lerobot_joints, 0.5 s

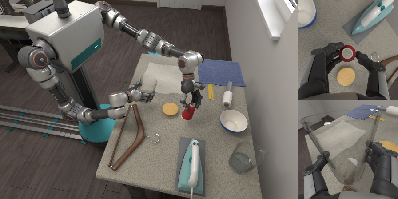R joints 11 3 -13 105 -120 76 -136, 499 38 120, 24 87 -42, 94 -32 -12, 92, tips 0 -59 145, 23 50 146, 0 51 146, -23 51 146. L joints 67 4 -36 45 -132 75 -94, 789 11 166, 36 -38 -85, -48 -86 18, 37, tips 0 26 144, 23 -19 145, 0 -29 147, -23 -24 146. Torso joints 679. Camera 903 -618 944, -33 56 -76, 88 48 -3
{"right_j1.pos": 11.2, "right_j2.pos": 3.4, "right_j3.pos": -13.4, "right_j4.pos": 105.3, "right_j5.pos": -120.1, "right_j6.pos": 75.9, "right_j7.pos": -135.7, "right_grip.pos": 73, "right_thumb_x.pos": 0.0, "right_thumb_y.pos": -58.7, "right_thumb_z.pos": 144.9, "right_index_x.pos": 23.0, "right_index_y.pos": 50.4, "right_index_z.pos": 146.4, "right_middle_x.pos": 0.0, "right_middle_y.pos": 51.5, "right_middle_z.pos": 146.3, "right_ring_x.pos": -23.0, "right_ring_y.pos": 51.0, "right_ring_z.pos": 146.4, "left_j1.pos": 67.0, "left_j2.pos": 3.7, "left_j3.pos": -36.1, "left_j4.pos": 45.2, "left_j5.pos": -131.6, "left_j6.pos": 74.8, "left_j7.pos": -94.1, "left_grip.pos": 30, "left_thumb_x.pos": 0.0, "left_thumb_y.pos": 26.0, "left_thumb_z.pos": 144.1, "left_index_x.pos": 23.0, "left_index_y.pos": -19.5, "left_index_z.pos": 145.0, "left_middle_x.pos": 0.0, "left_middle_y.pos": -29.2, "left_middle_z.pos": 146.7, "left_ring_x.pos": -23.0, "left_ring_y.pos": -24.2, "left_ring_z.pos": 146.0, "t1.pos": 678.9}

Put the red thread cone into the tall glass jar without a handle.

{"right_j1.pos": 21.7, "right_j2.pos": 4.3, "right_j3.pos": -17.3, "right_j4.pos": 107.0, "right_j5.pos": -129.5, "right_j6.pos": 94.4, "right_j7.pos": -112.5, "right_grip.pos": 62, "right_thumb_x.pos": 0.0, "right_thumb_y.pos": -30.8, "right_thumb_z.pos": 144.8, "right_index_x.pos": 23.0, "right_index_y.pos": 34.0, "right_index_z.pos": 145.5, "right_middle_x.pos": 0.0, "right_middle_y.pos": 33.6, "right_middle_z.pos": 145.5, "right_ring_x.pos": -23.0, "right_ring_y.pos": 33.6, "right_ring_z.pos": 145.4, "left_j1.pos": 63.0, "left_j2.pos": 10.2, "left_j3.pos": -28.3, "left_j4.pos": 56.6, "left_j5.pos": -122.4, "left_j6.pos": 91.9, "left_j7.pos": -81.7, "left_grip.pos": 18, "left_thumb_x.pos": 0.0, "left_thumb_y.pos": 7.5, "left_thumb_z.pos": 138.1, "left_index_x.pos": 23.0, "left_index_y.pos": -16.1, "left_index_z.pos": 144.0, "left_middle_x.pos": 0.0, "left_middle_y.pos": -11.7, "left_middle_z.pos": 142.7, "left_ring_x.pos": -23.0, "left_ring_y.pos": -14.7, "left_ring_z.pos": 143.9, "t1.pos": 679.4}
